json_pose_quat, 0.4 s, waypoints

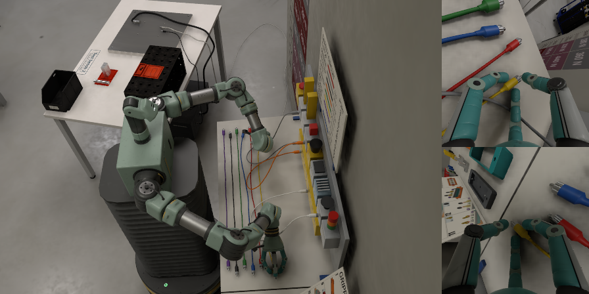R 498 -393 821, 0 -75 -66, 0 66 -75, 28, tips 0 -22 147, 19 11 146, -19 11 147. L 496 322 822, -1 74 -67, -1 67 74, 28, tips 0 22 147, 19 -11 147, -20 -11 147. Base. Camera 447 -1100 2553, -7 62 -78, 99 -2 -11
{"right": {"position": [0.498, -0.393, 0.821], "rotation": [0.001, -0.001, 0.912, -0.410], "gripper": 0.028, "thumb": [0.000, -0.022, 0.147], "index": [0.019, 0.011, 0.146], "middle": [-0.019, 0.011, 0.147]}, "left": {"position": [0.496, 0.322, 0.822], "rotation": [0.002, 0.006, -0.914, -0.406], "gripper": 0.028, "thumb": [0.000, 0.022, 0.147], "index": [0.019, -0.011, 0.147], "middle": [-0.020, -0.011, 0.147]}, "base": [0.000, 0.000, 0.000]}

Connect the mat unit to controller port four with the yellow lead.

{"right": {"position": [0.497, -0.390, 0.815], "rotation": [0.002, -0.001, 0.912, -0.410], "gripper": 0.017, "thumb": [0.000, -0.016, 0.145], "index": [0.013, 0.007, 0.144], "middle": [-0.012, 0.007, 0.144]}, "left": {"position": [0.494, 0.320, 0.816], "rotation": [0.002, 0.005, -0.914, -0.406], "gripper": 0.015, "thumb": [0.000, 0.015, 0.145], "index": [0.011, -0.007, 0.143], "middle": [-0.010, -0.006, 0.143]}}
